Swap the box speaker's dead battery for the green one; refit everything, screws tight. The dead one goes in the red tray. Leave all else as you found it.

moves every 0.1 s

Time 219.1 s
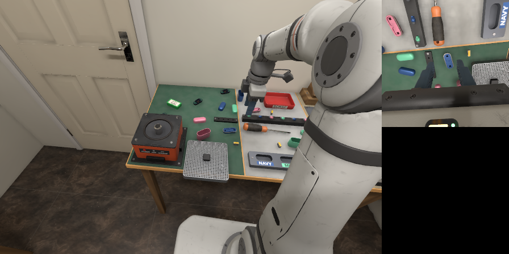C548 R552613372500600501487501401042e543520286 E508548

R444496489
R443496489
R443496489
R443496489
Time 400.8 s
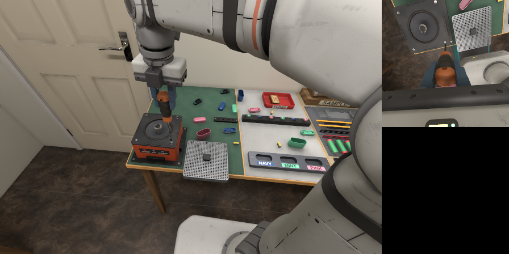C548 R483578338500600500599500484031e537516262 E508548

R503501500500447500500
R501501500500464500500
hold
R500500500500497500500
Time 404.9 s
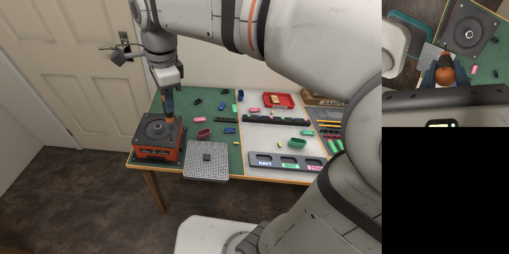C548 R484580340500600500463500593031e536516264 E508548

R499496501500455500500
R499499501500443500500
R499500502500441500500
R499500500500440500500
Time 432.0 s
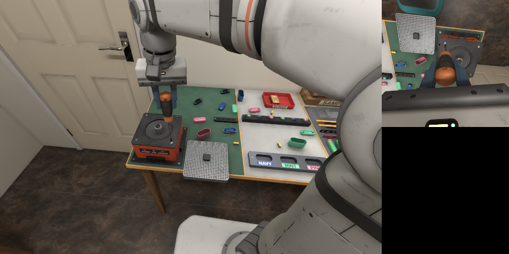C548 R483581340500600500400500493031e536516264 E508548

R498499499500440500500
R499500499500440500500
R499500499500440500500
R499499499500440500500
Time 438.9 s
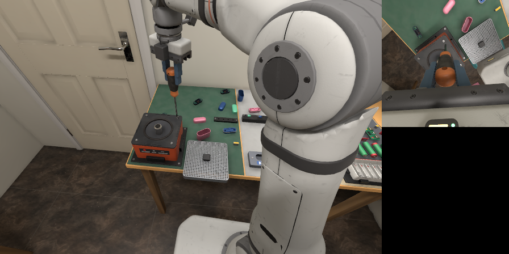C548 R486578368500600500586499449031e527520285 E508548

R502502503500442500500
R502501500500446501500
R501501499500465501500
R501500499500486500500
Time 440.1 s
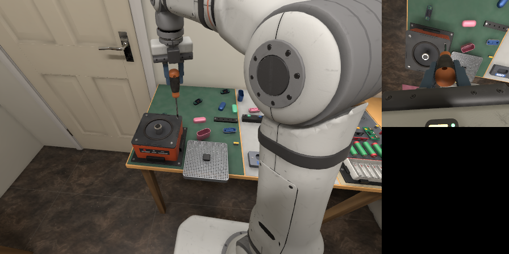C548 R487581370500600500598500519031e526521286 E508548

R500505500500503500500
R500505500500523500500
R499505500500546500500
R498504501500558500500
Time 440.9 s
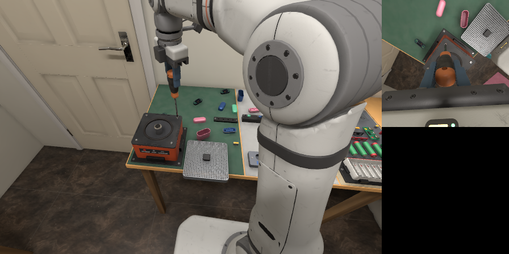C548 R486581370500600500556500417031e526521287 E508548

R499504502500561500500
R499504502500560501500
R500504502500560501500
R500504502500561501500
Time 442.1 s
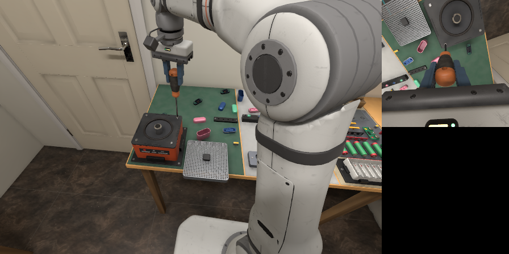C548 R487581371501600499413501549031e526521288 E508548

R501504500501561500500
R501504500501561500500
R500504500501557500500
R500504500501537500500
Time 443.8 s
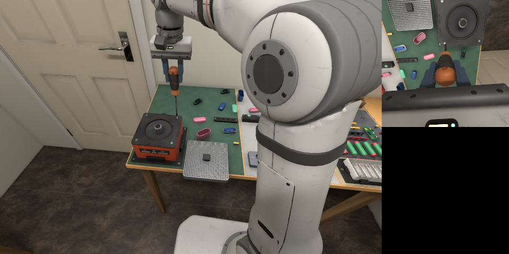C548 R487580372500600500400500509031e526521287 E508548

R499499499500441500500
R499499499500441499500
R499500499500440499500
R499500498500440500500
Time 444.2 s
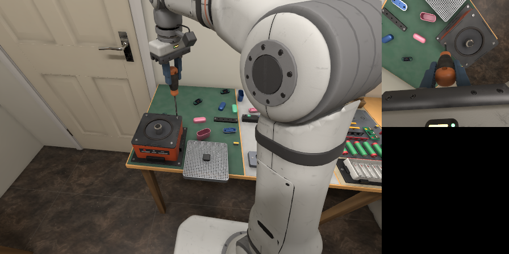C548 R486580371500600500427500431031e526521287 E508548

R500500498500440500500
R501499498500440500500
R500499498500440500500
R500500499500441500500
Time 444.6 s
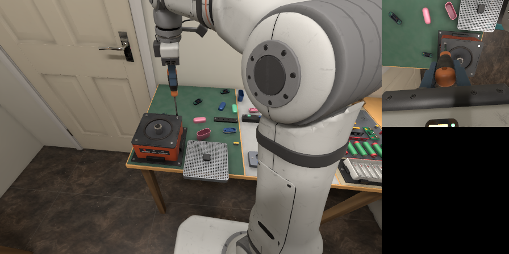C548 R486580370500600500515500401031e526521287 E508548

R501500499500440500500
R501500499500440500500
R502499499500440500500
R502499499500440500500
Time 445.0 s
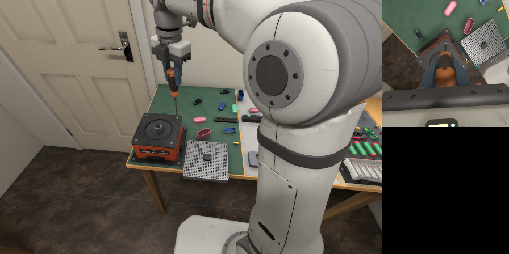C548 R487580370500600500585500447031e526521286 E508548

R502500499500440500500
R501501500500444500500
R501504500500464500500
R500508500500490500500
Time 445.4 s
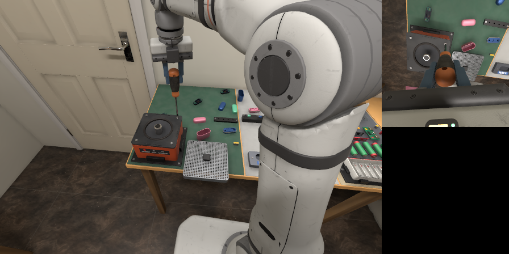C548 R487580370500600500599500514031e527521286 E508548

R499506500500521500500
R499503500500545500500
R498503501500558500500
R498503501500561500500
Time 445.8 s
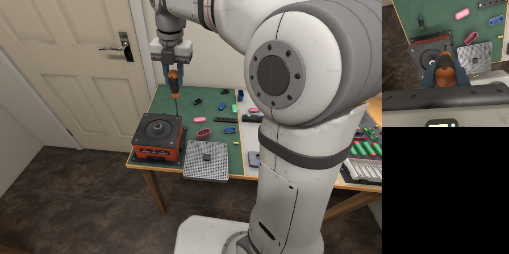C548 R487581370500600500594500467031e526521286 E508548

R498503501500561500500
R499503501500561500500
R499503501500561500500
R499503502500561500500
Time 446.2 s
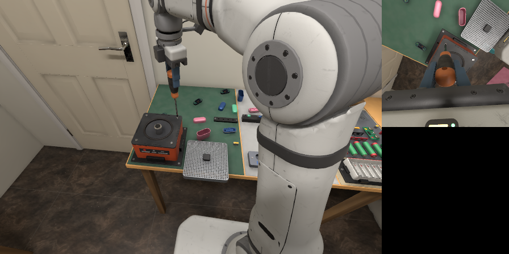C548 R486581370500600500537500407031e526521287 E508548

R499503502500561501500
R499503502500561501500
R500503502500561501500
R500503502500561501500
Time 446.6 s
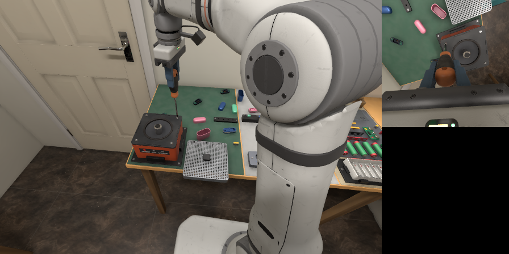C548 R486581371501600500464500407031e526521288 E508548

R500503502500561501500
R500503502500561500500
R500503502500561500500
R501503501501561501500
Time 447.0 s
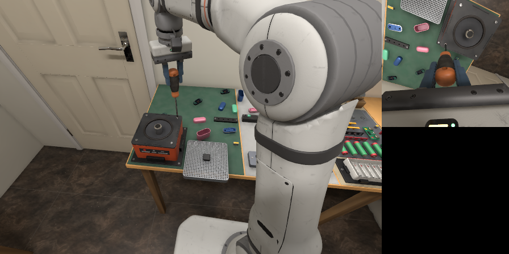C548 R487581371501600499406501467031e526521288 E508548

R501503501501561501500
R501503501501561500500
R501503501501561500500
R501503500501561500500
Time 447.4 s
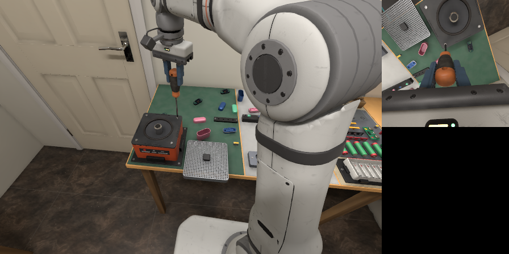C548 R487581371500600499413501549031e526521288 E508548

R501503500501561500500
R500503500501557500500
R500503500501537500500
R500503500501515500500
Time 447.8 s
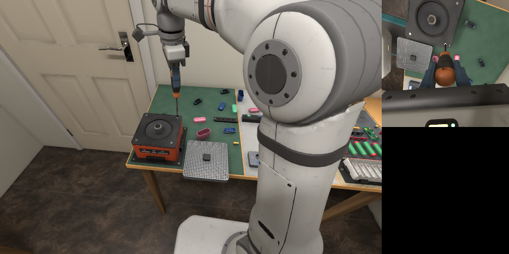C548 R488581371500600500478500598031e526521287 E508548

R500503501
hold
hold
R500498501
R500494501500497500500
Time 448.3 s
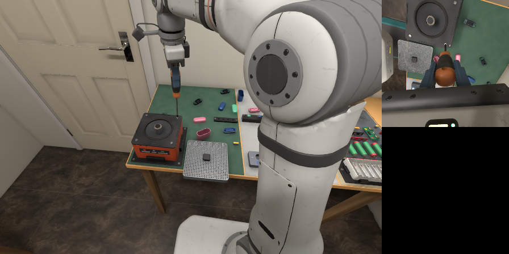C548 R488581371500600499481500598031e527521287 E508548

R499494501501477500500
R499497501501455500500
R499499501500443500500
R499500501500440500500
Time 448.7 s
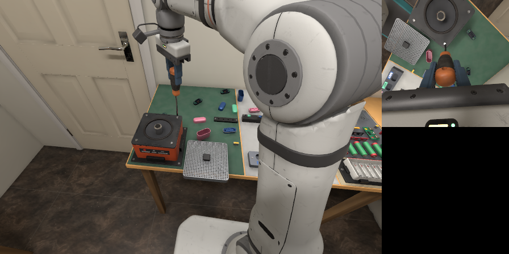C548 R488580371500600500442500582031e526521287 E508548

R499500501500440500500
R498499500500440500500
R498499500500440499500
R498500500500440499500
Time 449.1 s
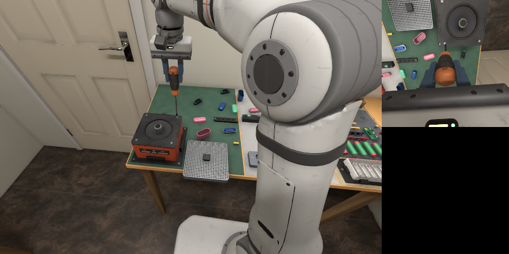C548 R487580372500600500400500499031e526521287 E508548

R499500499500441500500
R499500499500441500500
R499499498500440500500
R499499498500440500500
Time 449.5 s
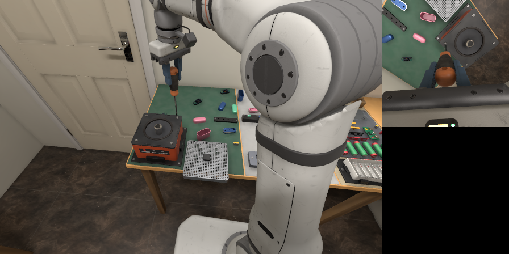C548 R486580371500600500435500424031e526521287 E508548

R500500499500440500500
R500500499500440500500
R500499498500440500500
R500499498500440500500
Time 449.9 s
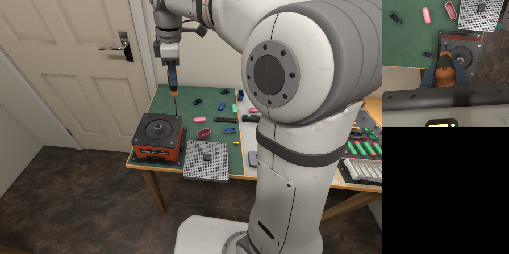C548 R486580371500600500515500401031e526521287 E508548

R501500498500440500500
R501500499500440500500
R502500499500441500500
R502499499500441500500
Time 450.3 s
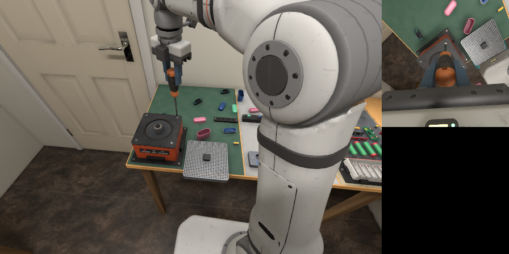C548 R487580370500600500585500447031e526521286 E508548

R502499500500440500500
R501500500500444500500
R501505500500464500500
R500508499500489500500
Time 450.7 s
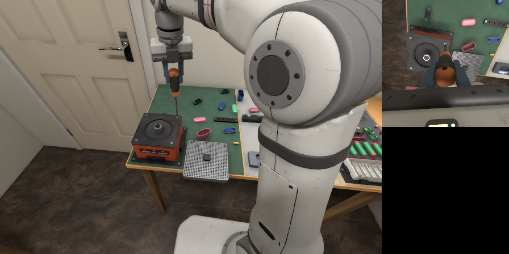C548 R487581370500600500599500516031e526521286 E508548

R500506500500521500500
R499503500500546500500
R498503501500558500500
R498503501500560500500
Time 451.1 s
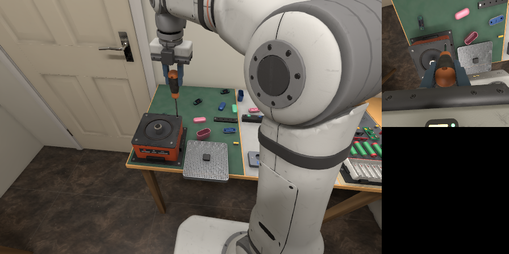C548 R487582370500600500594500467031e526521286 E508548

R498503501500561500500
R499503501500561500500
R499503501500561500500
R499503502500561501500
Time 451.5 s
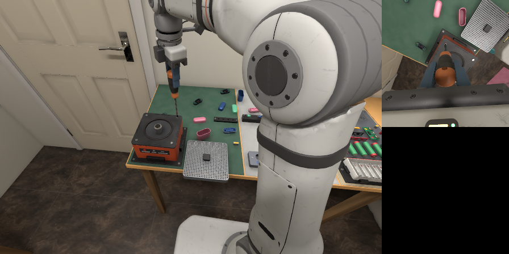C548 R486582370500600500537500407031e526521287 E508548

R499503502500561501500
R499503502500561500500
R499503502500561500500
R500503502500561501500
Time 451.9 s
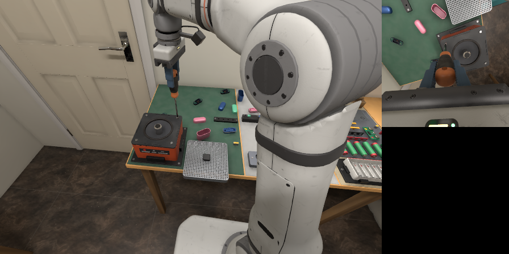C548 R486582371501600500454501411031e526521288 E508548

R501503502500561501500
R501503502500561501500
R501503502500561501500
R501503501501561500500
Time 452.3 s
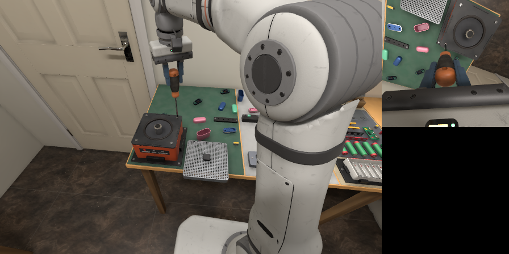C548 R487582371501600499406500466031e526521288 E508548

R501503501501561500500
R501503501501561500500
R501503501501561500500
R501503500501561500500
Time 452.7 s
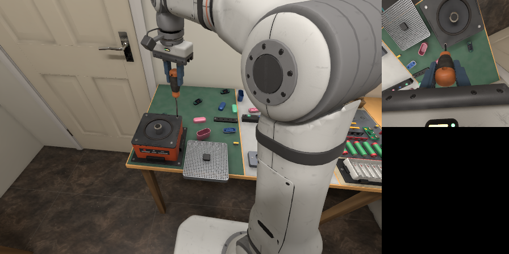C548 R487582371500600499413501549031e526521288 E508548

R501503500501561500500
R501503500501557500500
R500503500501537500500
R500503501501515500500
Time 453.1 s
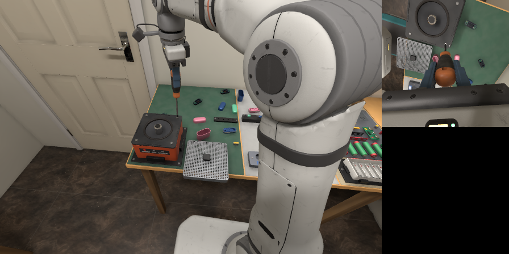C548 R488582371500600500478500598031e526521287 E508548

hold
hold
R500498501
R499494501501497500500
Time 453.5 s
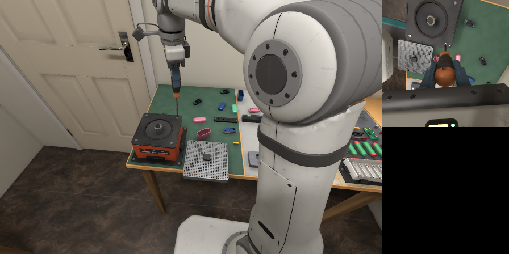C548 R488582371500600499480501598031e527521287 E508548

R499493501501477500500
R499497501500455500500
R499499501500443500500
R499500501500441500500
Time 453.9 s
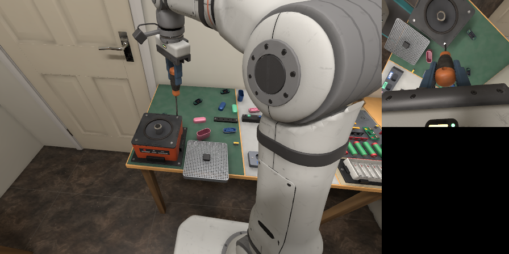C548 R487580371500600500434500575031e526521287 E508548

R499499500500440500500
R498500500500440499500
R498500500500440500500
R499499500500440500500
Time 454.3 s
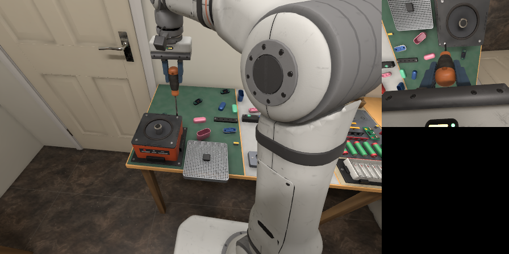C548 R487580371500600500400500499031e526521288 E508548

R499499500500441500500
R499500499500441500500
R499500498500440500500
R499499498500440500500
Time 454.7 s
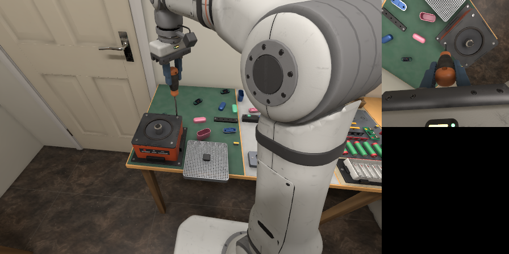C548 R486580371500600500435500424031e526521287 E508548

R499499498500440500500
R500500499500440500500
R501500498500440500500
R501500498500440500500
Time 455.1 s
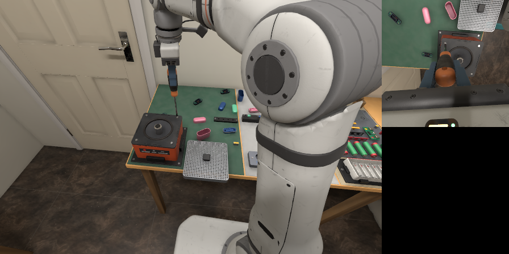C548 R486580371500600500515500401031e526521287 E508548

R501500498500440500500
R501499499500440500500
R501499499500441500500
R501500500500441500500
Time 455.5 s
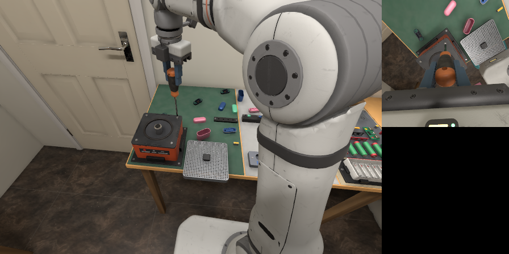C548 R486580370500600500579500438031e526521287 E508548

R502500500500440500500
R502501500500444500500
R501504499500464500500
R500508499500489500500
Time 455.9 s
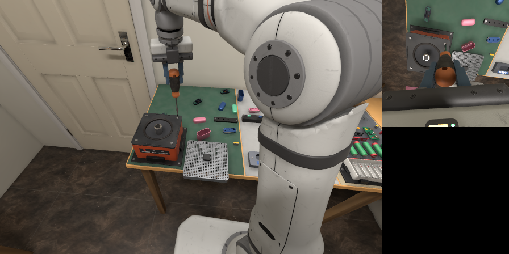C548 R487580370501600500599500513031e526521286 E508548

R499506500500521500500
R499503500500546500500
R499503501500558500500
R499503501500560500500
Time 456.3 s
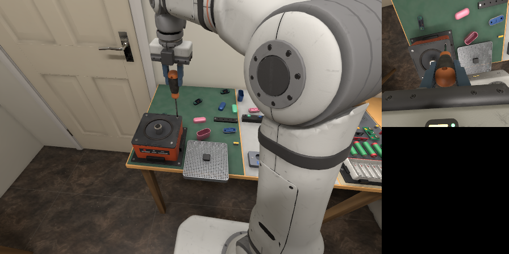C548 R487582370500600500594500467031e526521286 E508548

R498503501500561500500
R498503501500561500500
R499503501500561500500
R499503502500561501500
